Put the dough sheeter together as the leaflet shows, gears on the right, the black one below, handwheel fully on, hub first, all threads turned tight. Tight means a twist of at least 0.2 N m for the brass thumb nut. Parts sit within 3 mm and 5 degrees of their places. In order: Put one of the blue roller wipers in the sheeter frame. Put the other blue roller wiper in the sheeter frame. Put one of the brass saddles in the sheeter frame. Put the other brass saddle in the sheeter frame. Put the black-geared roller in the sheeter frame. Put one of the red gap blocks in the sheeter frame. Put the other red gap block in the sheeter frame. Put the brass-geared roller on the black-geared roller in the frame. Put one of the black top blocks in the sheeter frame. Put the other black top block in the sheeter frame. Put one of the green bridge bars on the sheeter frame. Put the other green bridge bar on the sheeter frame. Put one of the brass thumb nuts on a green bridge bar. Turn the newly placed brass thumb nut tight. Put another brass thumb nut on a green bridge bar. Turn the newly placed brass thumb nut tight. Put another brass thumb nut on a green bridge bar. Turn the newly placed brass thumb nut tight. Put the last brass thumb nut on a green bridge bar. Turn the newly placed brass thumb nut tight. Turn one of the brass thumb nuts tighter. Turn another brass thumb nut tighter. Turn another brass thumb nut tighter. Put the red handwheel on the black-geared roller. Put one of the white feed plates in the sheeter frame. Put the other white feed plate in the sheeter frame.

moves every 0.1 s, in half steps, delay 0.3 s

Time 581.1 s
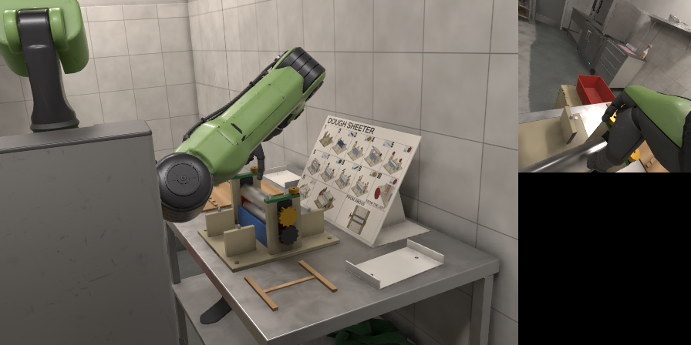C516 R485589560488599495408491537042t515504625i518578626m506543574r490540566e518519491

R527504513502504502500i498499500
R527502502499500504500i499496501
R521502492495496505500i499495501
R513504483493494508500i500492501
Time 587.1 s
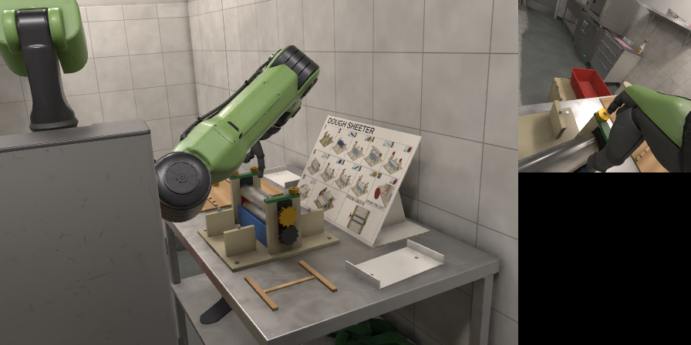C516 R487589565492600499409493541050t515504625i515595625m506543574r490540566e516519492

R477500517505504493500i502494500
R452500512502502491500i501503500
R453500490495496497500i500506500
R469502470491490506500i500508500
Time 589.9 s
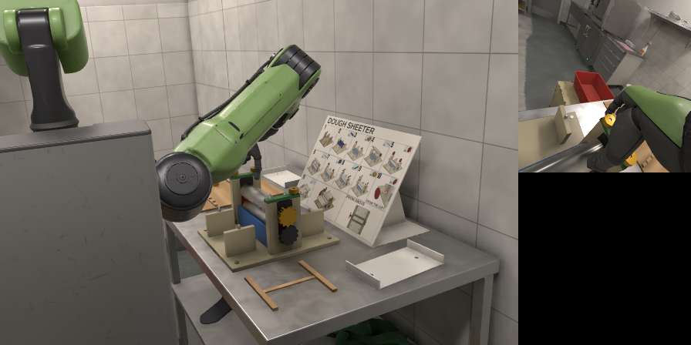C516 R484589563491600497408493539049t515504625i516592625m506543574r490540566e516518492

R521504502498500502500
R520504498498498502500i501490501
R515502505500500500500i502490501
R507500513503502497500
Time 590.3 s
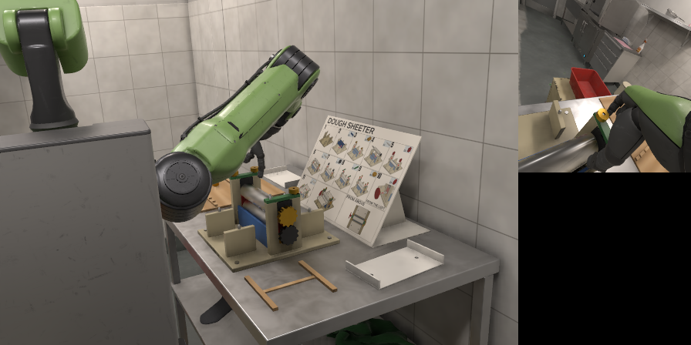C516 R487589566492600499409493541050t515504625i513594624m506543574r490540566e517519492

R479500515505504493500i502495501
R454500514502504491500i501503500
R456500505501500494500i500505500
R474500495498498500500i500505500
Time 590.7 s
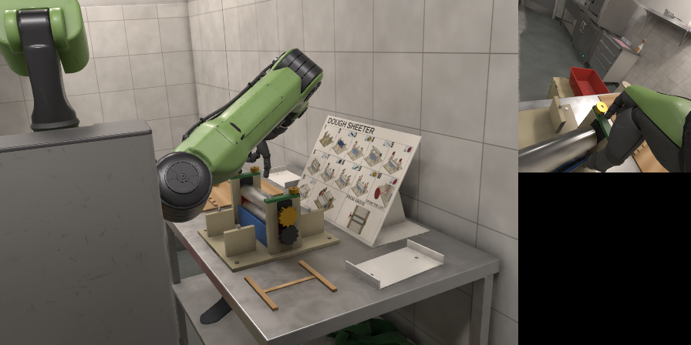C516 R490589566492600500409493542045t515504625i515585625m506543574r490540566e517520492

R491502496498498502500
hold
R499502504
hold
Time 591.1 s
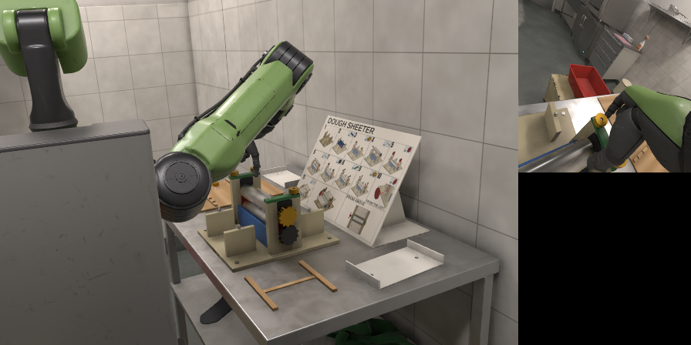C516 R483589566495600500410496542047t515504625i515589626m506543574r490540566e514517493

R497502505t500503500i500497500
R493502506500500498500t500511500i500489500
R487502505i500489500
R483500506499500496500t500510500i500489500
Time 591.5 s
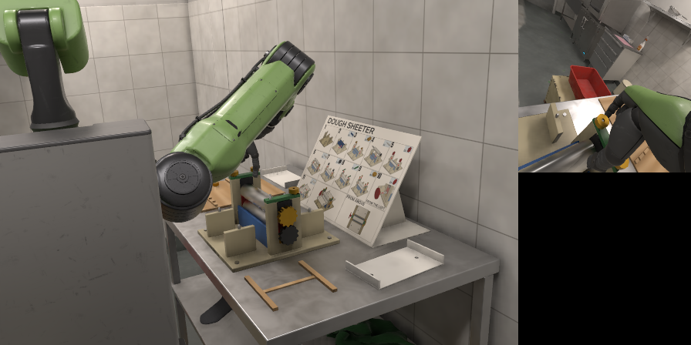C516 R483589566495600500409495542047t515504625i515589626m506543574r490540566e514517493

R483500506499500496500t500509500i500495500
R485502505t500508500i500494500
R485502505500502498500t500499499i500496499
R485502507499502496500t500506499i501488498m500500499r500500498
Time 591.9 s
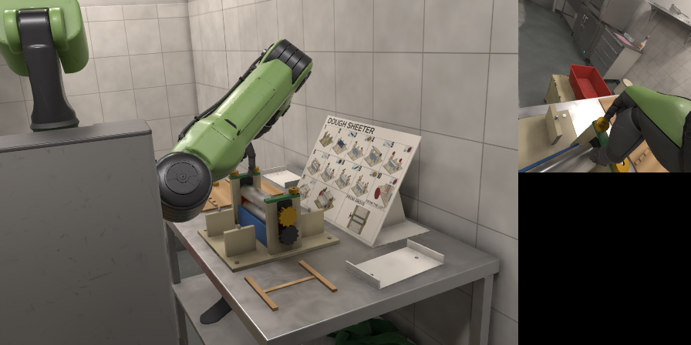C516 R480589567497600500409498542029t516516625i515577626m506543574r490540566e511515494

R485502505t500502499i500497499m500500501r500500501
Rt500510499i500492499m500500499r500500499
Rt499500500i499501500m500500501r500500501
Rt500505499i500495499m500500499r500500499
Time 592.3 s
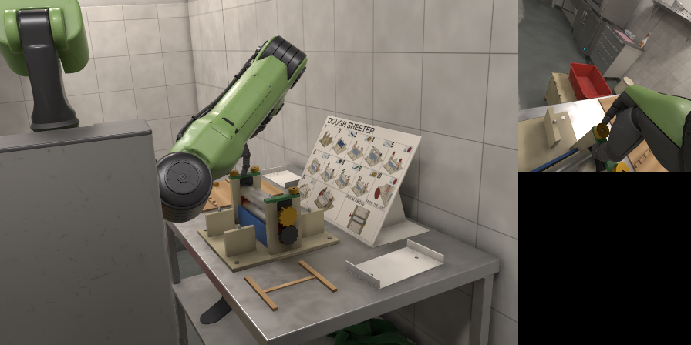C516 R478589567500600499410500543019t516522624i516568625m506543573r490540565e509513494

Rt499496501i499505501m500500501r500500501
Rt500497501
Rt500496501
R497502505t500505500i500496500
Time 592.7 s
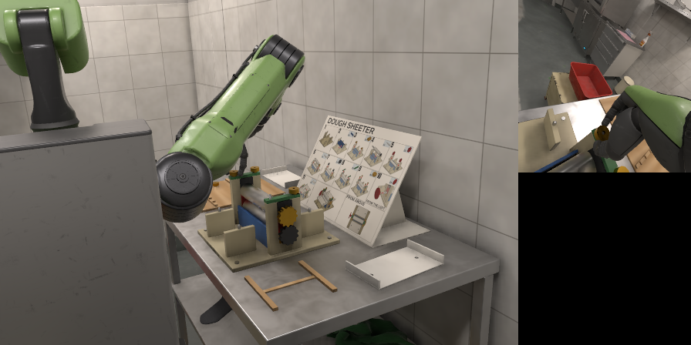C516 R477589567500600500410500543014t515526623i516566624m506543573r490540565e509513494

Rt500506500i500496500
Rt500506500i500496500
Rt500501500i500496500
Ri500496500
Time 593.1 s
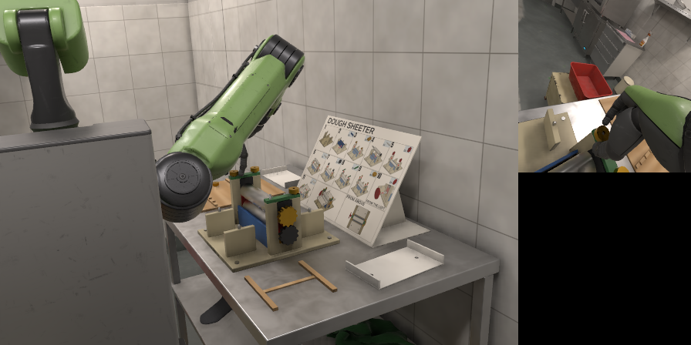C516 R477589567500600500410500543018t515523625i515570625m506543574r490540566e509513494

Rt500500499i500495500
Rt500503500i500499500
Rt501510498i501494498m500501499r500500499
Rt501516496i502488496m500500497r500500497
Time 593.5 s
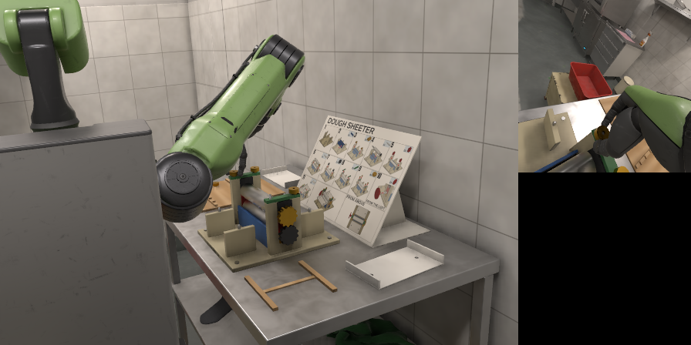C516 R477589567500600500410500543014t515525625i515565626m506543574r490540566e509513494

Rt501520494i502484494
Ri502485495m500500497r500500497
Ri502484495m500500497r500500497
Rt502518495m500500497
Rm500500497r500500497
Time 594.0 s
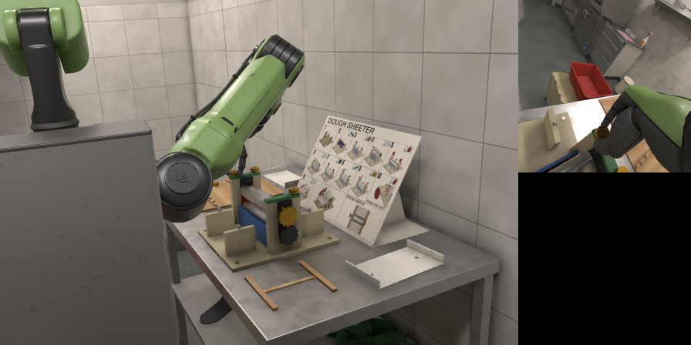C516 R477589567500600500410500543011t515528624i515563625m506543571r490540563e509513494

hold
Rm500500497r500501497
hold
Rm500500497r500501498
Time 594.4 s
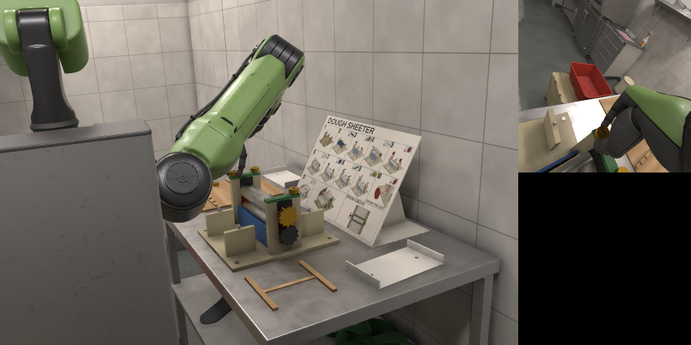C516 R477589566500600500410500543011t515527624i515562625m506544568r490540560e509513494

hold
Rm500501498r500501499
hold
hold
hold
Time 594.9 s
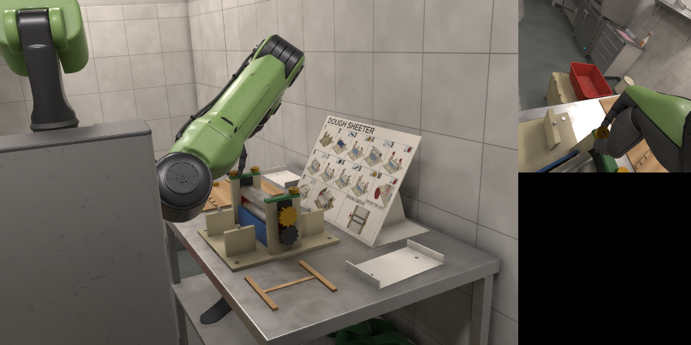C516 R477589567500600500410500543011t515527624i515562625m506544564r490542557e509513494

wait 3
Rt501509497i502491497m500500501r500500501
Rt500496500i500504500m500500502r500499502
Rt498496500i501505500m500500503r500499503
Rt493498500i506503500m500500503
Rt488502500i512498500r500500502
Rt486506500i514494500m500500502
Rt490508500i509492500r500500502
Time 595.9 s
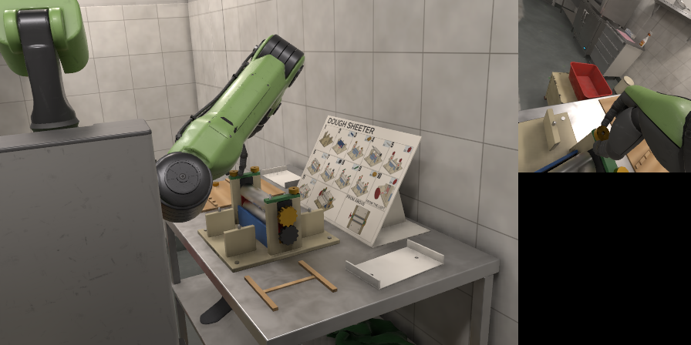C516 R477589567500600500410500543017t514524624i516566625m506545566r490541559e509513494

Rt500511500i501490499m500500502
Rt509515499i493485496
R497502505500498500500t514517498i491483494
R497502505t516511499i493488495r500500501
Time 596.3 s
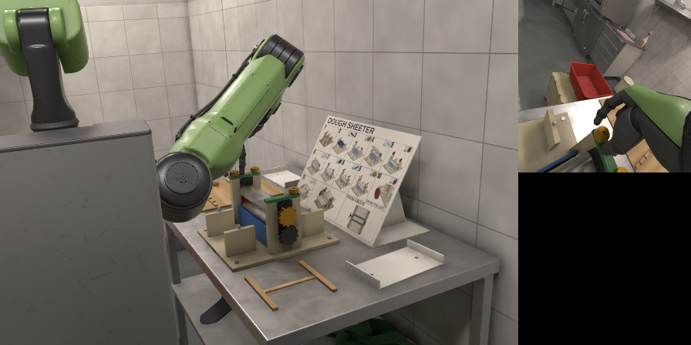C516 R477589567500600500410500543008t500529625i531560625m506544568r490541561e509513494

R497502505500500500500t515511498
Rt515512497i493488494
Rt515514496m500500501
Ri493487493
